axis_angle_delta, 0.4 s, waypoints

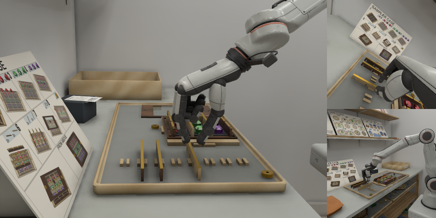R 632 184 81, 9 -1 -100, 99 -9 9, 3, tips 21 49 176, 22 84 178, 9 62 105, -14 57 94, -30 56 84. Base. Camera 765 954 332, -7 -97 -23, -100 7 2

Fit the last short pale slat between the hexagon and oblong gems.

position: 0.1 0.0 -3.0; rotation: 0.79 -0.02 0.61 0.8; gripper: 0.4; thumb: 0.0 0.0 0.0; index: 0.0 0.0 0.0; middle: -0.1 0.0 0.0; ring: 0.0 0.0 -0.1; little: 0.0 0.0 -0.1
base: 0.0 0.0 0.0
